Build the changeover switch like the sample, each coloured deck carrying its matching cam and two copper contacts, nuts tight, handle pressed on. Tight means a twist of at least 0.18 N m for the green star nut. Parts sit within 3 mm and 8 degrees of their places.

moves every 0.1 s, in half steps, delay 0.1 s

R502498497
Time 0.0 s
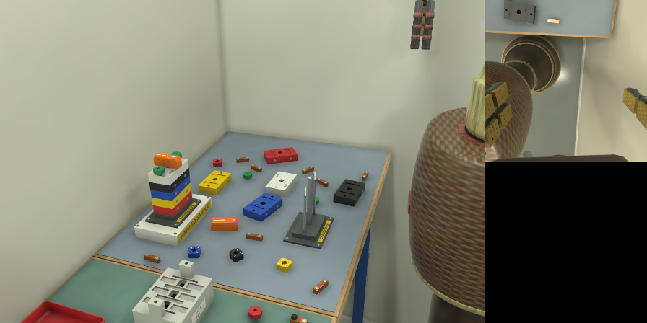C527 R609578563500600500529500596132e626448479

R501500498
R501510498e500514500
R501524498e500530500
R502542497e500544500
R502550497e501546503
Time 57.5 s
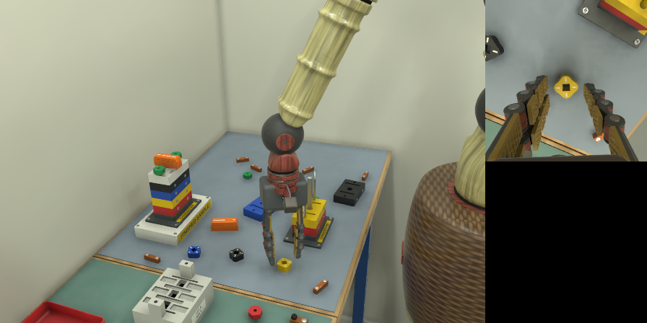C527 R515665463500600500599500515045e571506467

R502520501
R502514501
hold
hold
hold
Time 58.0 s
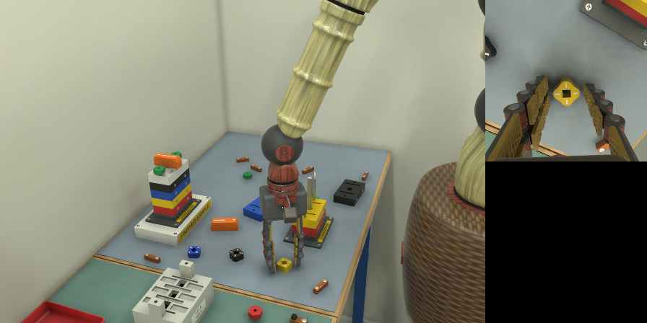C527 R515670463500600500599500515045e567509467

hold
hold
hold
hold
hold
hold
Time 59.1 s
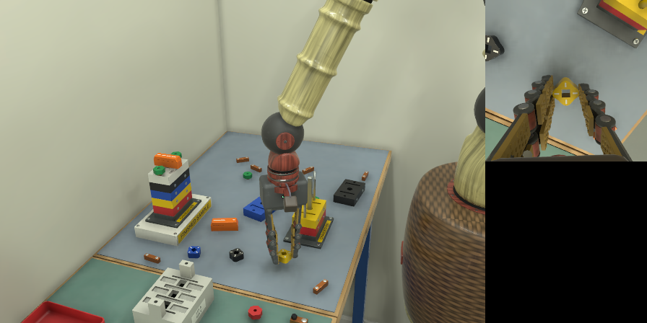C527 R515658463499600499599501512031e578500468

R525372547501536498500
R537386569501544498500
R546402587502546497500
R554428604501544498500
R557450611501538498500
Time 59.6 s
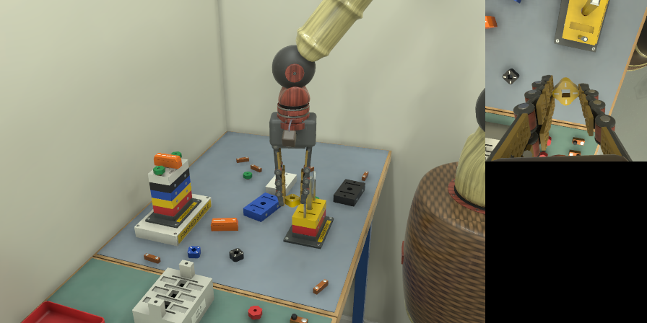C527 R522633476499600500599501483031e597490473

R554480601502526497500
R543500580502514497500
R528518549
R514522523503502499500
R506516506
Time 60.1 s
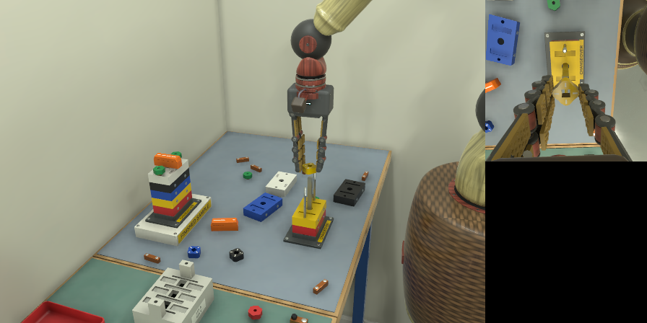C527 R532629497500600499593499464031e605488477

hold
hold
R503498502
hold
hold
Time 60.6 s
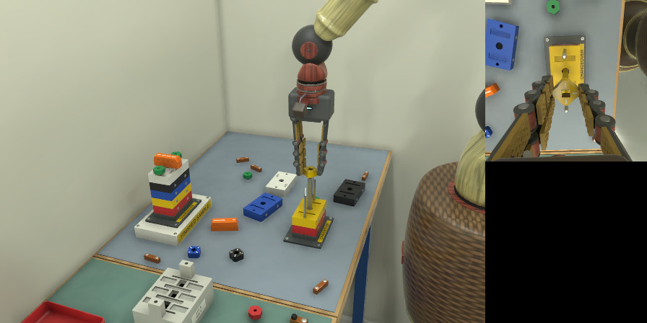C527 R533630498500600500593500463031e605488477

hold
R502498501
R502502501
R502506501
R502508501
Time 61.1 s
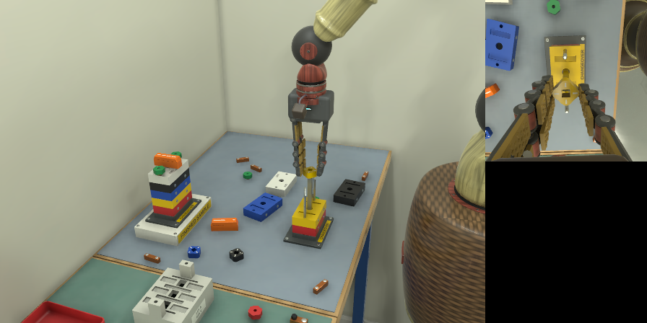C527 R532631498500600500593500463031e604488478

R502508501
R503506502
R503506502
hold
R502498501
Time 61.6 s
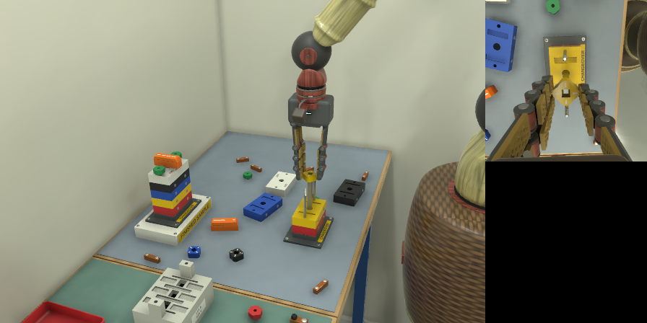C527 R532634498501600500593500463031e603489478

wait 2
R502516501
R502538501
R502558501
R502564501
R502562501499500502500
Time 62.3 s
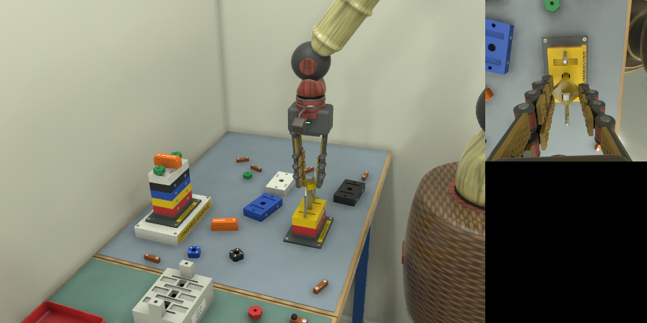C527 R532642498501600500593499463031e595493480

R502554501
R502540501
R502526501500500500511
R502512501
hold
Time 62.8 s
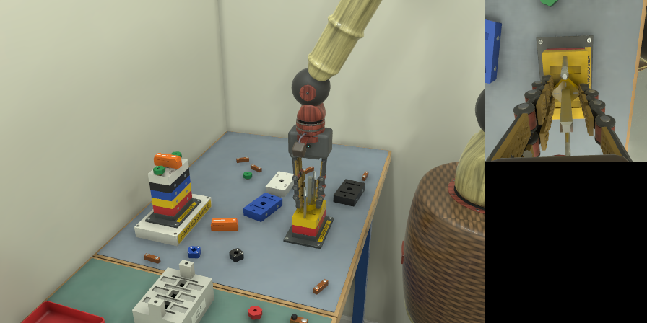C527 R532654498501600500593499463031e588497482

hold
hold
hold
hold
hold
R503474502
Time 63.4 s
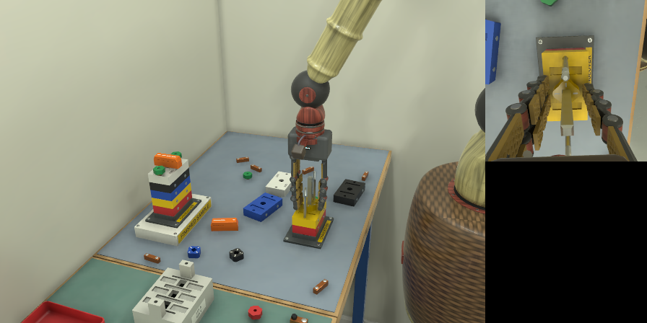C527 R532654498501600500593500463042e588497482

R503448502
R503414502
R504398500500500500510
R497398501
R487414499
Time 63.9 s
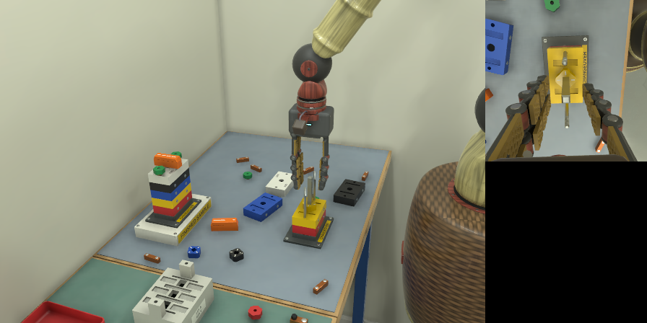C527 R533637498500600500593500463042e599491479

R458438492498502499500
R424460485
R396484476
R380502472500502500500
R373516468500504500500
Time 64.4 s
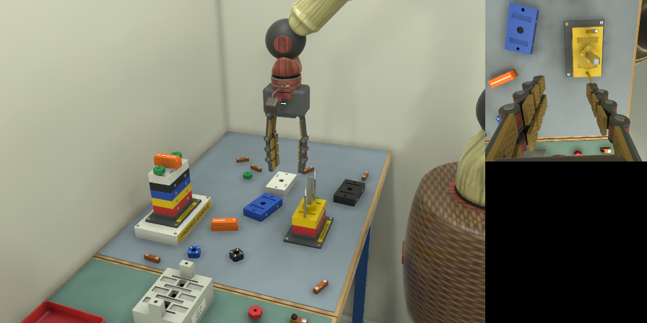C527 R516626494501600500593499463052e597489478

R375524469499506502500
R376532470
R378536471500504504500
R378540471500506504500
R378544471500506504500
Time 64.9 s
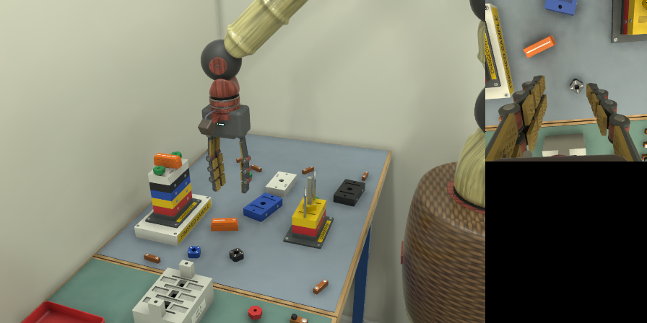C527 R481635485501600500591499458052e565504477

R380550472501506503500
R380552472
R384556473498504503500
R390560474
R406562480500502504500
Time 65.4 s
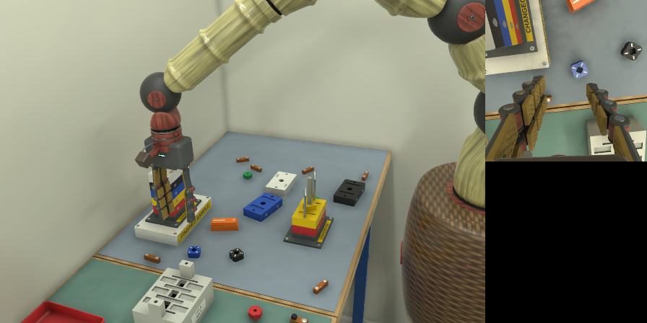C527 R451650477502600499589498455052e541525475

R427558484
R456548491500502504500
R481536497
R496518502
R501502503
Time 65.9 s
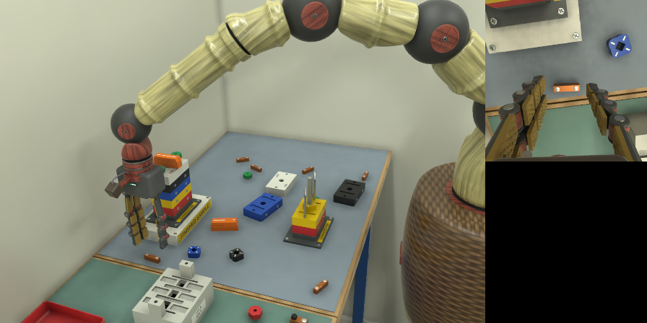C527 R440661475501600500589499454052e532538474

hold
hold
hold
R504512498
R505524496
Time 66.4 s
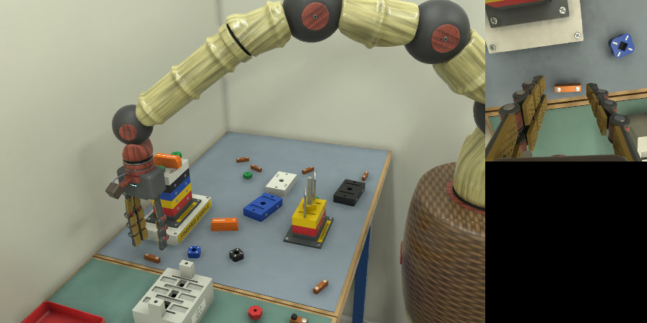C527 R440662475500600499589500454052e532538474

R505532496
R503526499500500500483
R502520501
R503514502
R504508500
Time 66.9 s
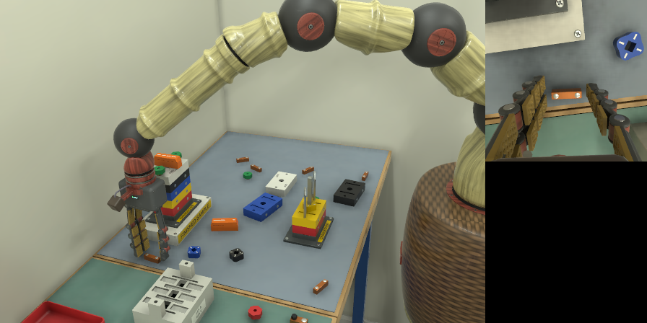C527 R440669474500600500589500454052e530543474

hold
hold
R502494501
hold
hold
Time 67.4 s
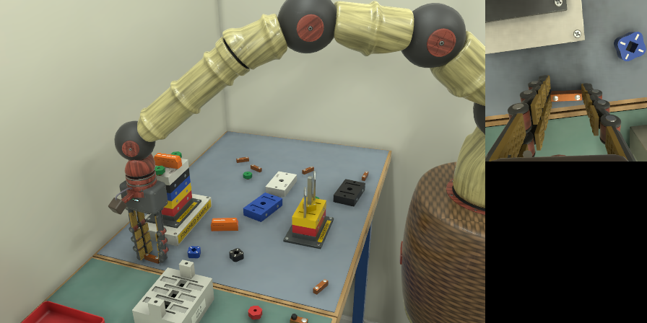C527 R440670474500600500589500454039e530543474

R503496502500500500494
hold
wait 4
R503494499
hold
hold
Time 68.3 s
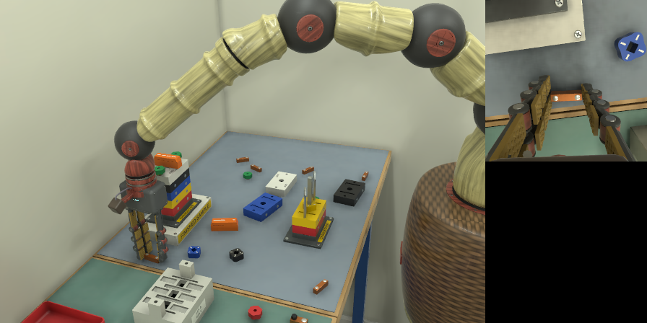C527 R440670474500600500589500454039e530543474

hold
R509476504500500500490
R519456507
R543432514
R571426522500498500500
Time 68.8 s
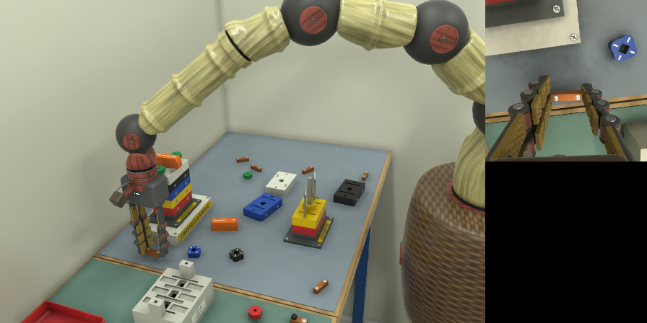C527 R443663475500600500589500454039e534536474

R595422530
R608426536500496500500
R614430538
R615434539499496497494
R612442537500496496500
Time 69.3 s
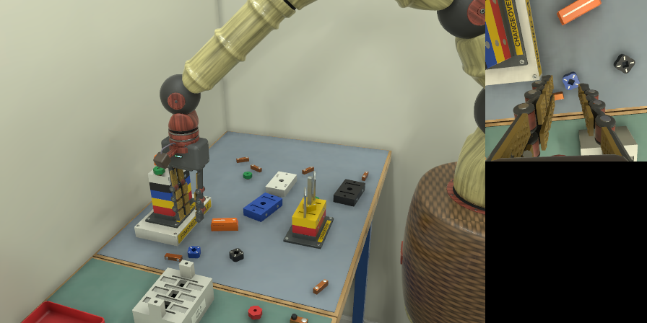C527 R469646483498600500590501457029e555512477

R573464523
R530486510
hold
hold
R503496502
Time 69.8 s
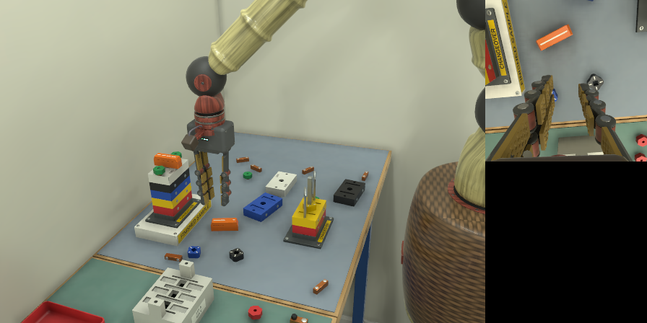C527 R477642486500600500591500458032e561507478

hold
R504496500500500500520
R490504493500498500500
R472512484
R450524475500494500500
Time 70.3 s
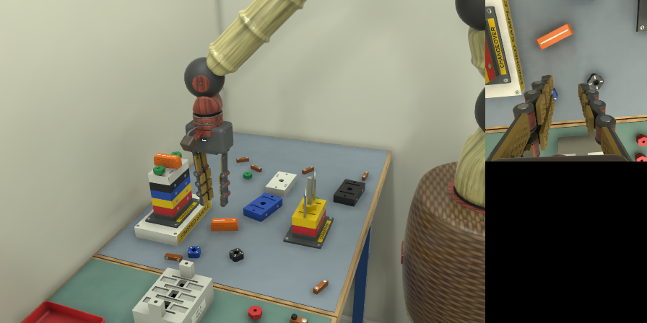C527 R476642485500600500591500458032e560508478

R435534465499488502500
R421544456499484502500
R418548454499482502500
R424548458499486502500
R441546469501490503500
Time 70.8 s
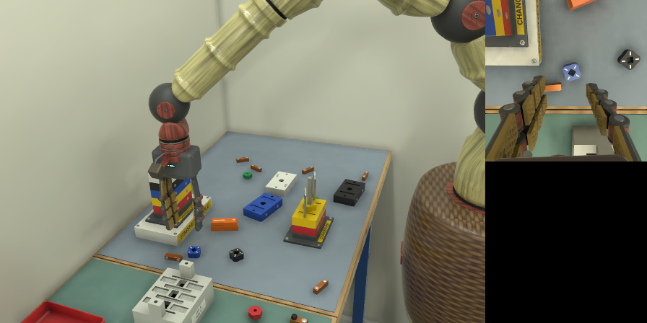C527 R456654474501600500595499470052e543524473

R463538481
R485530490
R498516499
R502504501
R502496501499500502500
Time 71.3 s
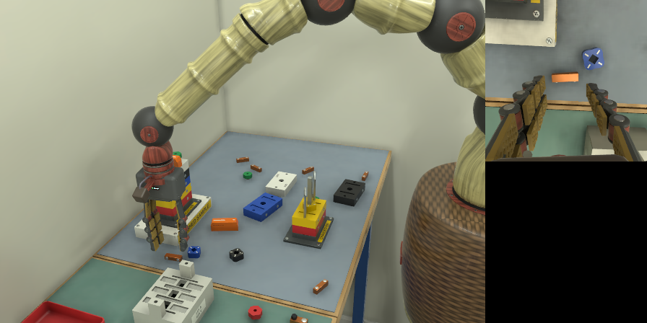C527 R451661471500600500596500471052e538530472

hold
hold
R501512498
R500526496
R502534497500498500500
R500528500500498500483
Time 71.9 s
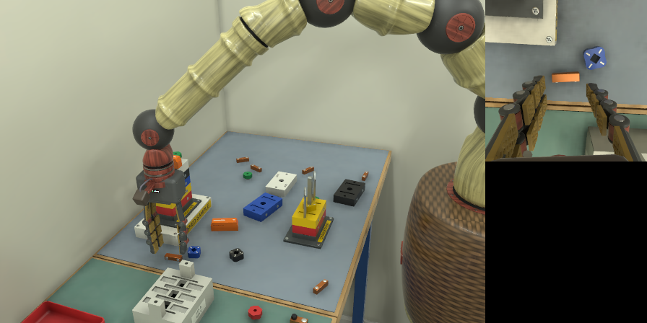C527 R451664471500600500596500471052e537532472

R502520501
R503514502
R504506500
hold
hold
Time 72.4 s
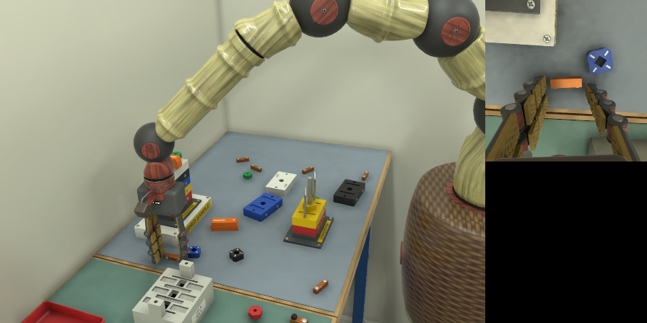C527 R451670471500600500596500472043e535536472

hold
hold
R503496502499500502494
hold
hold
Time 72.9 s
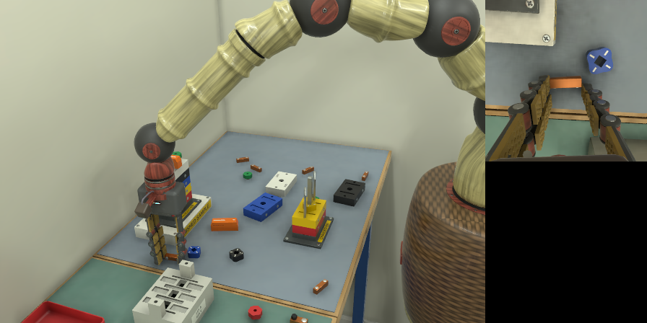C527 R451670471499600500596500472039e535535472

R502496501
hold
hold
R504476500497498501500
R513454499494496501500
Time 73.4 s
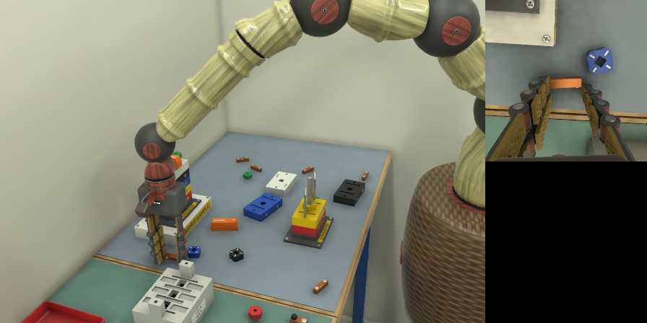C527 R451670471500600499596500472039e535535472

R532432495482490505500
R561430487468482505500
R586438482452472507500
R600454479444466506500
R601472477438464503500
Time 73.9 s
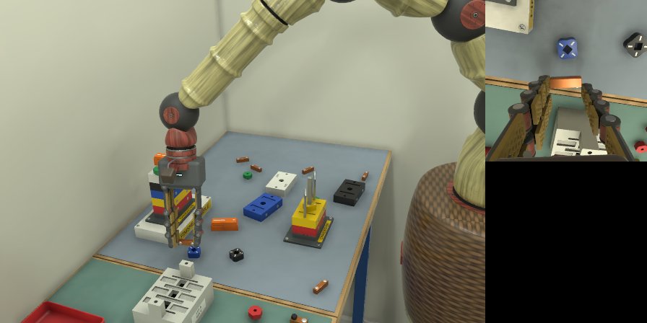C527 R466655467497596471599500490039e549520480

R597482475438462500500
R597490475437462498500
R599496476438462493500
R606504476438464489500
R610510478440464485500
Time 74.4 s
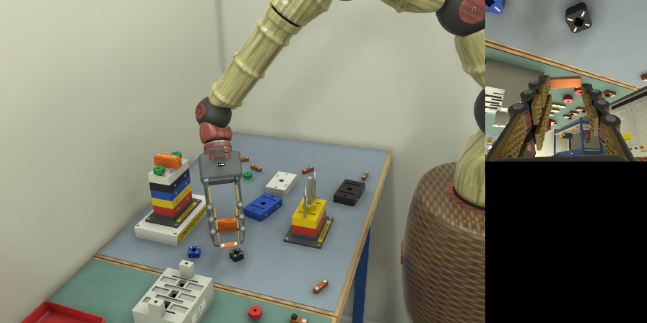C527 R490653461515569429598500521039e548527493

R612522477446468484500
R607536478453472484500
R580546483470482488500
R549548491486490496500
R521538497
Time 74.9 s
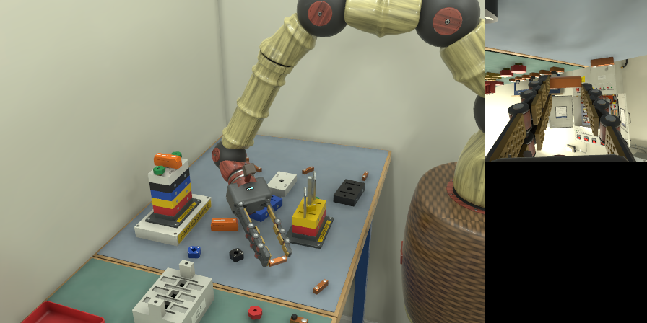C527 R511662457536541416592500539039e540544499

R510528499500498500500
R502518501
R502516501
hold
R502502501500502500513
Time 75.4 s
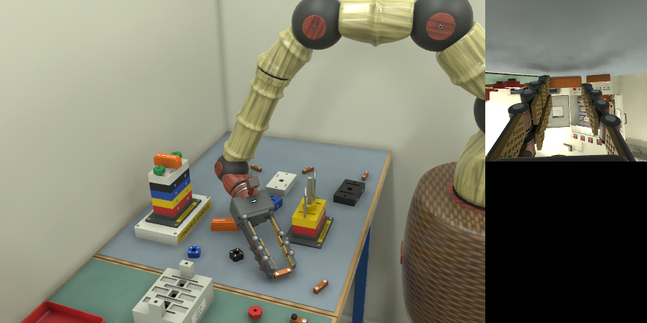C527 R512668456537540416592500540039e538549500

hold
R503496502500500500500
hold
hold
hold
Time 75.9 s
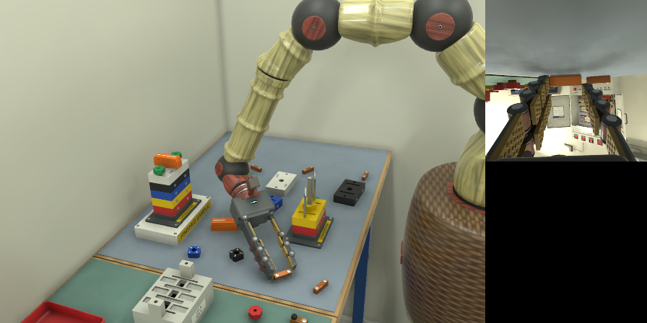C527 R512668457537540416592500540046e538549500

hold
hold
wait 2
R503476499
R503456499503500502500
R502450501521500511500
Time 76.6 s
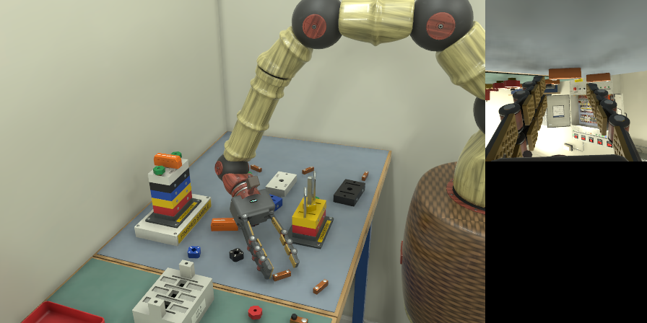C527 R512666456537540416592500540052e538548499

R504462500541500517500
R503470499556500524500
R504478500562500526500
R502484501564500527500
R502486501564500527500
